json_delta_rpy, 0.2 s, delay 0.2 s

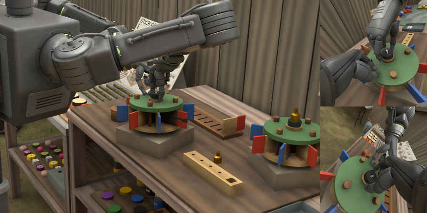R 463 -37 170, 0 -1 -100, 32 95 -1, 27, tips 13 12 104, 13 68 106, 6 37 60, -8 33 53, -19 34 47. L 476 23 153, -27 -32 -91, -74 67 -1, 0, tips 16 -32 103, 14 -46 103, 6 -37 60, -8 -34 54, -18 -33 48. Base. Camera -557 -1137 705, 64 68 -36, 74 -68 3

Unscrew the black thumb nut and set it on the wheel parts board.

{"right": {"position": {"x": 0.8, "y": -0.2, "z": 0.6}, "rotation": {"roll": -0.1, "pitch": 0.1, "yaw": -20.4}}, "left": {"grip": 0.08}}
